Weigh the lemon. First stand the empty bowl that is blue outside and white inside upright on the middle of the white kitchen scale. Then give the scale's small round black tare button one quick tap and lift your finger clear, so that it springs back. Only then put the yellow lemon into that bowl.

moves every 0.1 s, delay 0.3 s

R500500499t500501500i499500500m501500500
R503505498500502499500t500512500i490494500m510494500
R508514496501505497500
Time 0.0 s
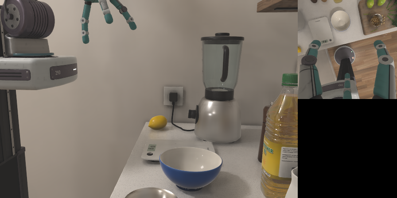C511 R478487405532593483424514436119t500431623i559534623m441534623e417405438

R516525494502508495500t500510499i491495499m509495499
R522535492503511493500t500506499i491495499m509495499
R526545491504515491500t500506500i490494500m510494500
R528552491505517490500t500505500i489494500m511494500
R528556492506518488500t500506500i489494500m511494500
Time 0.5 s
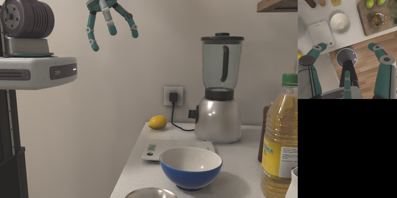C511 R484495403536592481419520444095t500445623i547527623m453527623e426405433

R526558493506519487500t500507500i490494500m510494500
R522559496507519486500t500508500i490494500m510494500
R517561498508519486500t500509500i490494500m510494500
R512561501509519486500t500509500i491495500m509495500
R506560502509519486500t500512500i495497500m505497500
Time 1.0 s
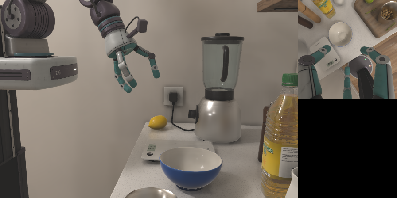C511 R497523400546586478412541474064t500455623i531518623m469518623e458419418

R501553504509516487500t500512500i497498500m503498500
R499543504507513489500t500501500i497499500m503499500
R498529503505509492500t500507498i487493496m513493496
R498517501503505495500t500504500i499500500m501500500
R498508501t500510498i492495497m508495497
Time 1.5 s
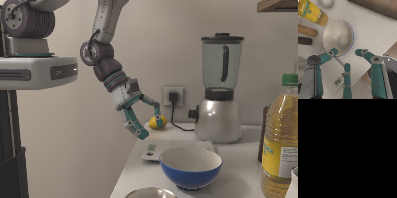C511 R501551401557578474421560507041t500470623i523513623m477513623e481451409

R499503500501501499500t500501501i506503502m494503502
Ri505503501m495503501
R499499499500500500500
hold
hold
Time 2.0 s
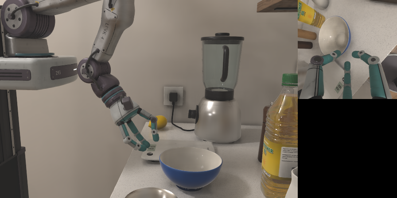C511 R501556401560576474424564513033t500475623i519511623m481511623e484458409

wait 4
R503504497500500499500
R507509495499500498500
R511515494499500497500
R513518494499500496500
R513521495499500497500
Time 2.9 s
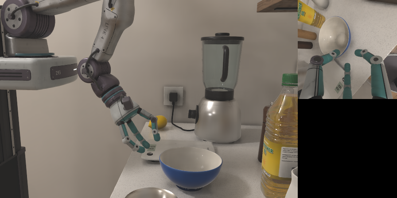C511 R502556401560576473424564512038t500474623i522513623m478513623e484460408

R512521496t500505500i496498500m504498500
R509519497500499499500
R506515498t500505500i496498500m504498500
R504510499t500505500i496498500m499500500
R502506499t500505500i496498500
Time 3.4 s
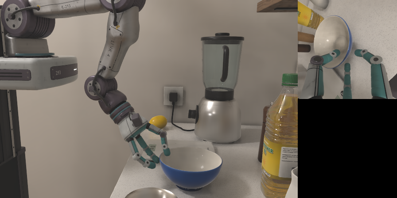C511 R508566398563573472427568511034t500477623i521512623m479512623e486471408

Rt500505500i496498500
Rt500505500i496498500
Rt500505500i496498500
Rt500505500i496498500
Rt500505500i496498500
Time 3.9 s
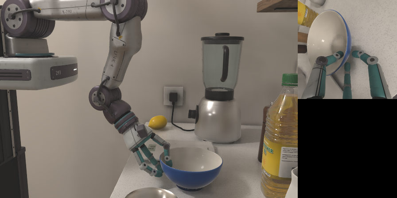C511 R510570398563572473427568510024t500484623i515509623m479512623e486474408

Rt500505500i496498500
Rt500505500i496497500
Rt500500499i496497500
Rt500499499i495497500
Rt500508496i493496495m508496497
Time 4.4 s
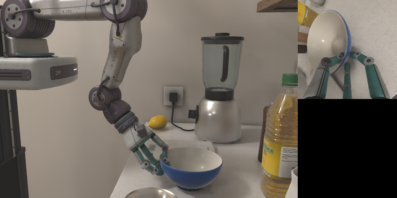C511 R510570398564572473427568510016t500491624i509505623m479512623e486474408

Rt500520489i481489485m521488489
R500496500t500521488i480488483m521488488
R499490500i481489485m514492492
R500481504499498498500t500522486i479487482m512493493
R500473512499496497500t500524484i478486480m513492491
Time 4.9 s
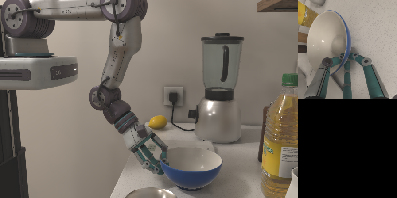C511 R510570398563572473427568511004t500492623i506504622m490506618e486473408

R501471524499493497500t500525483i476485478m515491490
R501478537499490497500t500528480i475484475m517489487
R502487546500487497500t500529478i473483473m518489485
R503494550500485497500i475484474m517489486
R504498550500485498500i475484474m516489486
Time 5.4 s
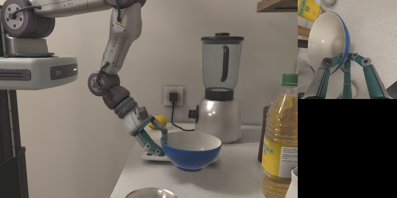C511 R511559406567570477428570503001t500491624i505503621m493504618e487464414

R503502549500485498500i476484475m516489487
R502506542500487498500i476484475m515489487
R501510532500490498500i476483475m515489487
R500511520501494499500i477483475m515488487
R499509510501497499500t500530477i477483475m515488487
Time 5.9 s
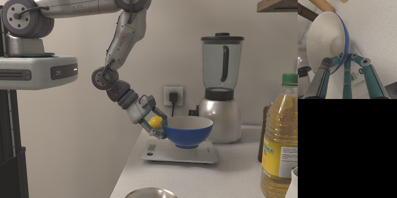C511 R513559430572569494431571485001t500491624i504502621m493504617e491466432

R499505503i477483475m515488487
Ri477482475m514488487
Ri477482475m514487487
Ri478482476m514487487
Ri478482476m514487487
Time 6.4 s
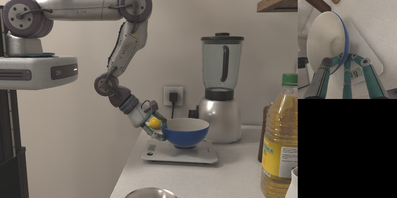C511 R513563436573568499433572481001t500491624i504502621m493504617e492471436

R499499500i478482476m514487487
R500501500i478482476m514487487
R500503501500499501500i478481476m513487487
R500504502500499503500t500530476i479481476m513487487
R499504502501499503500i479481476m513486487
R499504501i479481476m513486487
R499504500i479481477m513486487
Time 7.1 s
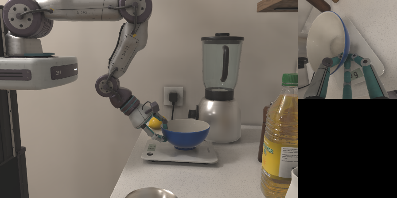C511 R514565436571570499431570481001t500491624i504502621m493504617e492471436

R499504500i479481477m512486487
R498504499i480481477m512486488
R499498499t500530476i480481477m512486488
Ri480481478m512486488
Ri480481478m511486488
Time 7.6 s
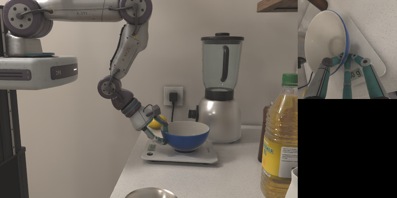C511 R514567437570571500430569481000t500492623i504502621m493504617e492473437

Ri481481478m511486488
Rt500531476i481480478m511486489
Ri481480479m511486489
R498500499500500500500t500525483i483486484m510492492
R499499499t500509496i495494496m503496498
